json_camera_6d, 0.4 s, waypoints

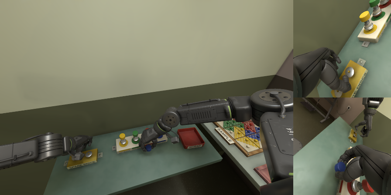R 10 238 545, 1 82 57, -99 9 -10, 21, tips 11 22 104, 20 55 105, 5 56 105, -9 36 47, -18 35 43. L -274 246 533, 0 83 56, -14 56 -82, 24, tips 13 -14 91, 13 -65 92, 5 -37 63, -8 -34 56, -18 -32 50. Base. Camera 1321, 0 -83 -56
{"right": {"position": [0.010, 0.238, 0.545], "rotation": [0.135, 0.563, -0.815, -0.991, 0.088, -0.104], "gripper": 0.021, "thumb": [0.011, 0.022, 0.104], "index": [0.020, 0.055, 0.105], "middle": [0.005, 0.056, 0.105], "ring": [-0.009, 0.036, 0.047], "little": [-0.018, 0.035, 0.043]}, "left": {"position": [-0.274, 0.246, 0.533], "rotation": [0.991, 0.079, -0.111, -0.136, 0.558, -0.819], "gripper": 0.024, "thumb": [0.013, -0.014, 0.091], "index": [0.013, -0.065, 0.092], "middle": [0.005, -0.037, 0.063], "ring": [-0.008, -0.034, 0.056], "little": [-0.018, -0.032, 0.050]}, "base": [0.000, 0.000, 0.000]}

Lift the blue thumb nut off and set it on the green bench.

{"right": {"position": [-0.004, 0.286, 0.549], "rotation": [-0.114, 0.558, -0.822, -0.993, -0.067, 0.092], "gripper": 0.006, "thumb": [0.012, 0.036, 0.100], "index": [0.019, 0.049, 0.103], "middle": [0.005, 0.049, 0.102], "ring": [-0.009, 0.036, 0.046], "little": [-0.018, 0.035, 0.043]}, "left": {"position": [-0.275, 0.246, 0.532], "rotation": [0.991, 0.076, -0.108, -0.132, 0.556, -0.820], "gripper": 0.024, "thumb": [0.013, -0.015, 0.090], "index": [0.013, -0.064, 0.092], "middle": [0.005, -0.037, 0.062], "ring": [-0.008, -0.034, 0.056], "little": [-0.018, -0.032, 0.050]}, "base": [0.000, 0.000, 0.000]}
